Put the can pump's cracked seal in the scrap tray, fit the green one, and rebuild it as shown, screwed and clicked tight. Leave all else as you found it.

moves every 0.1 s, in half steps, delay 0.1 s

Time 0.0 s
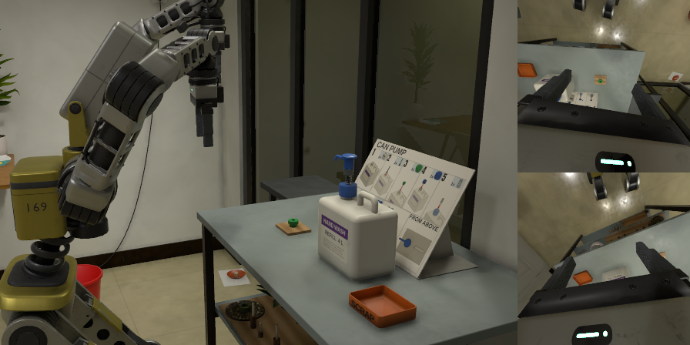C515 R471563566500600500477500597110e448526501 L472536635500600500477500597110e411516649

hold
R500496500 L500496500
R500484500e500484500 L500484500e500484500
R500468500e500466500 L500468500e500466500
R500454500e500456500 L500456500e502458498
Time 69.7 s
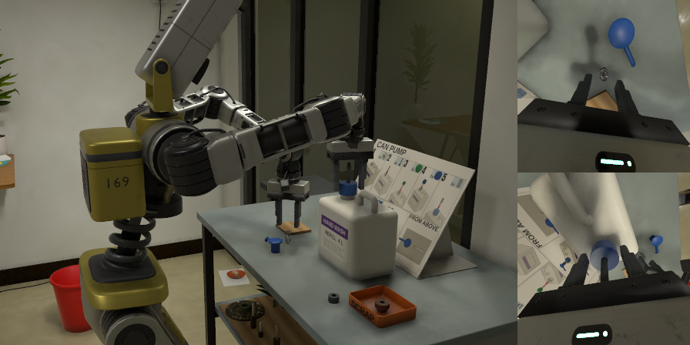C515 R561603600500600500403500475058e537545532 L523638629500600500408500539042e468554666

R500500500500394500500
R500500500500394500500
R500500500500394500500
R500500500500394500500
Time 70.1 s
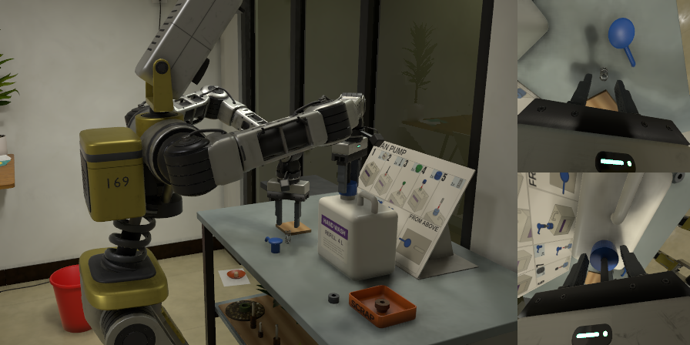C515 R561602600500600500450500414058e538547532 L523638629500600500408500539042e468554666

R500500500502392501500
R500500500502392501500
R500500500501394498500
R500500500501394498500
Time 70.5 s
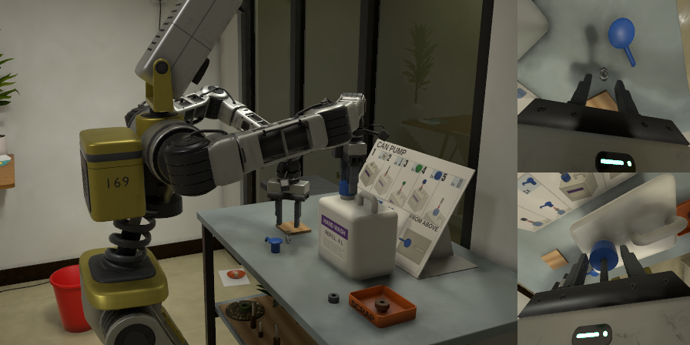C515 R561602600500600500528500404058e538548531 L523638629500600500408500539042e468554666

R500500500500394500500
R500500500500394500500
R499500502500394500500
R500502500500394500500
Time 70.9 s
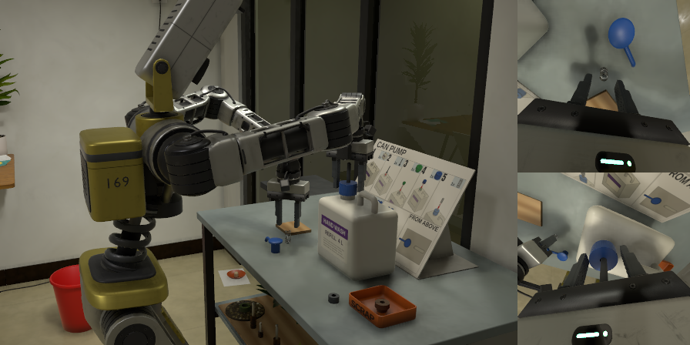C515 R561602600500600500589500454058e538549531 L523638629500600500408500539042e468554666

R500500500500394500500
R500500500500394500500
R500500500500398500500
R500500500500426500500
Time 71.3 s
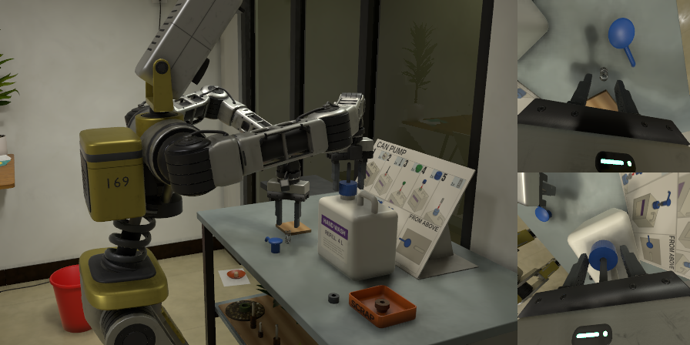C515 R561603600500600500595500531058e538550531 L523638629500600500408500539042e468554666

R500500500500460500500
R500500500500484500500
hold
hold
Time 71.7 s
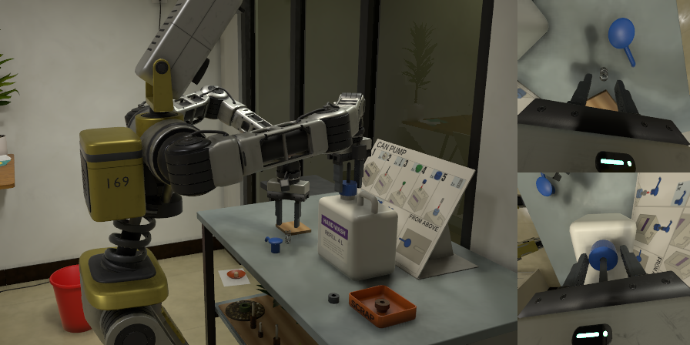C515 R561602600500600500583500556058e539551531 L523638629500600500408500539042e468554666

R500500500500500500460
R500500500500500500460
R500500500500500500460
R502500501500500500490
R502500501500500500490
R502500501500500500490
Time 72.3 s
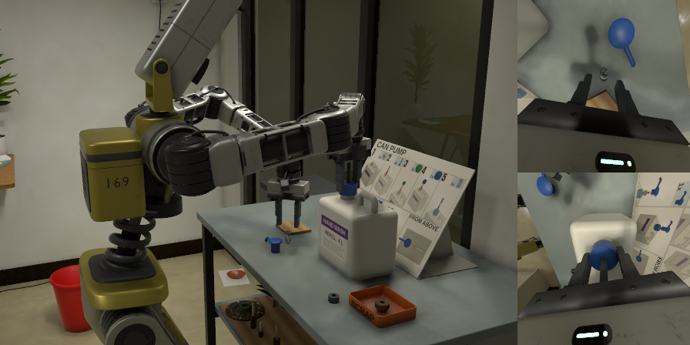C515 R560602600500600500582500557045e538551531 L523638629500600500408500539042e468554666

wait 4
R502500501500544500500e498490499
R502500501500590500500
R502500501500606500500
R502500501500608500500
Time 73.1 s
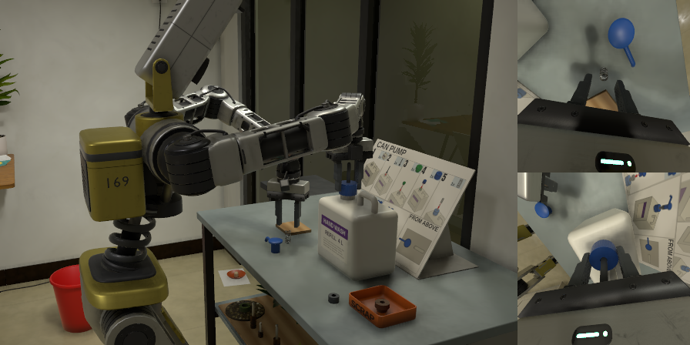C515 R560603600500600500598500518045e538549531 L523638629500600500408500539042e468554666

R502500501500608500500
R502502501500608500500
R502502501500608500500
R502502501500608500500
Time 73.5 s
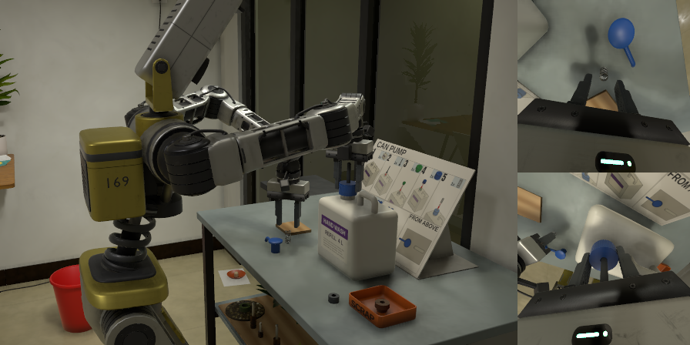C515 R560603600500600500581500441045e538549531 L523638629500600500408500539042e468554666

R502502501500606500500
R502502501500606500500
R502502501500608500500
R502502501500608500500
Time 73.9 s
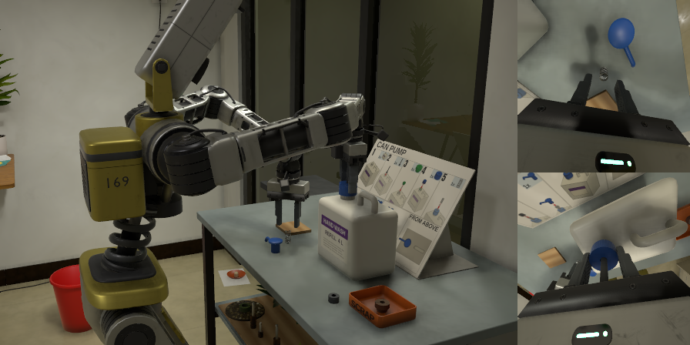C515 R560603600500600500514500401045e538548531 L523638629500600500408500539042e468554666

R502502501500608500500
R502502501500608500500
R502502501500606500500
R502502501500606500500
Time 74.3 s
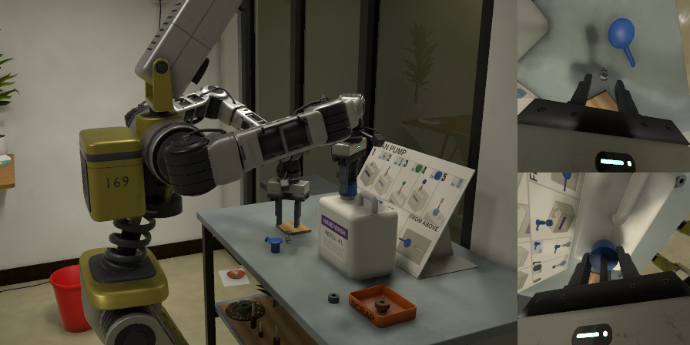C515 R560603600500600500438500422045e538547531 L523638629500600500408500539042e468554666

R502502501500608500500
R502502501500602500500
R502502501500574500500
R502502501500542500513
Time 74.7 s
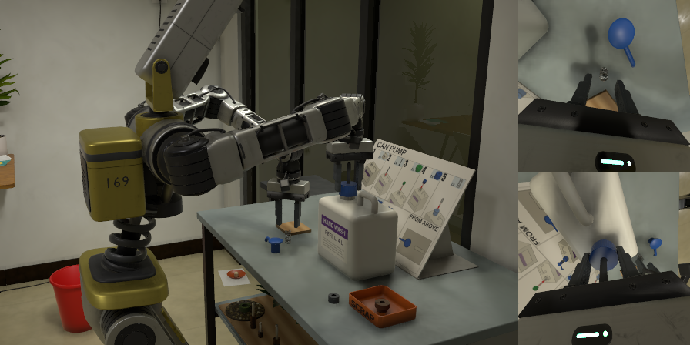C515 R560603600500600500401500486045e537545532 L523638629500600500408500539042e468554666

R502502501500518500500
hold
hold
R498500499500492500500
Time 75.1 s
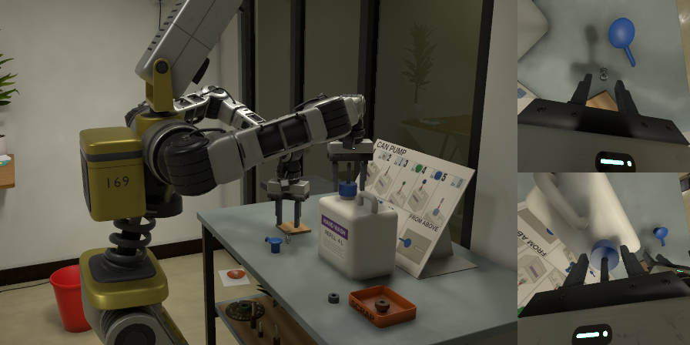C515 R561603600500600500400500499058e537545532 L523638629500600500408500539042e468554666

R500500500500456500500
R500500500500416500500
R500500500500396500500
R500500500500394500500
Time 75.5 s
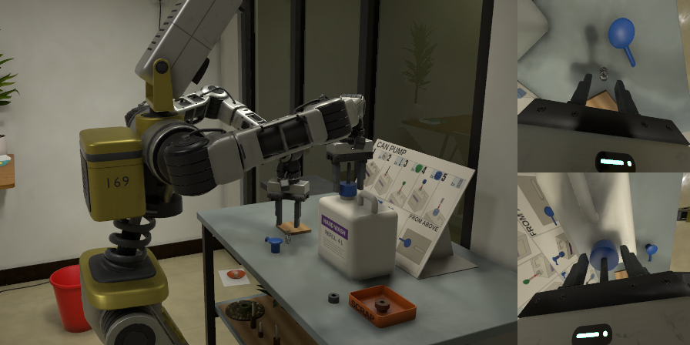C515 R561603600500600500410500457058e538546532 L523638629500600500408500539042e468554666

R500500500500394500500
R500500500500394500500
R500500500500394500500
R500500500500394500500
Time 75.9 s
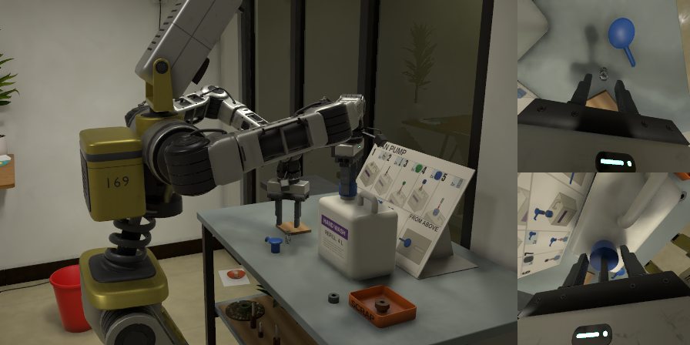C515 R561603600500600500468500405058e538547531 L523638629500600500408500539042e468554666

R500500500500394500500
R500500500500394500500
R500500500500394500500
R500500500500392500500
